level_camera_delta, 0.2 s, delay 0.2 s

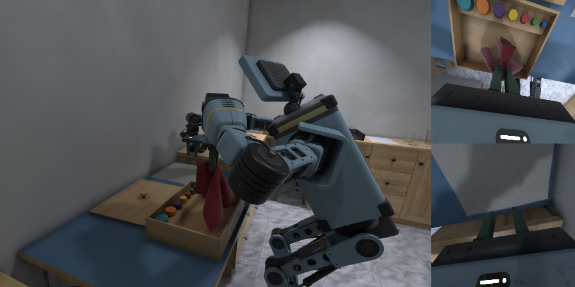R -117 382 1199, 0 100 1, -94 0 34, 36. L 6 257 682, 0 100 1, 35 -1 94, 8. Base. Camera 462, 1 25 97, 100 -5 0

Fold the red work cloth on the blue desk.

R500501500 L497500492499500500499 B500500500
